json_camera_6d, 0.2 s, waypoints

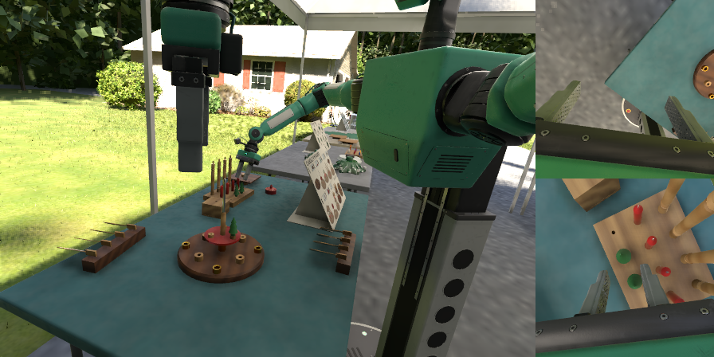R -123 -9 1338, -33 94 -6, -78 -24 58, 40. L -79 -36 312, -8 95 30, -16 -31 94, 110. Base. Camera 515, 8 -95 -30
{"right": {"position": [-0.123, -0.009, 1.338], "rotation": [-0.536, -0.236, -0.811, -0.777, -0.237, 0.583], "gripper": 0.040}, "left": {"position": [-0.079, -0.036, 0.312], "rotation": [-0.985, -0.027, -0.171, -0.155, -0.308, 0.939], "gripper": 0.110}, "base": [0.000, 0.000, 0.000]}

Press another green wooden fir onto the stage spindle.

{"right": {"position": [-0.124, -0.005, 1.337], "rotation": [-0.534, -0.235, -0.812, -0.777, -0.244, 0.581], "gripper": 0.040}, "left": {"position": [-0.079, -0.036, 0.312], "rotation": [-0.985, -0.028, -0.172, -0.155, -0.308, 0.939], "gripper": 0.110}, "base": [0.000, 0.000, 0.000]}
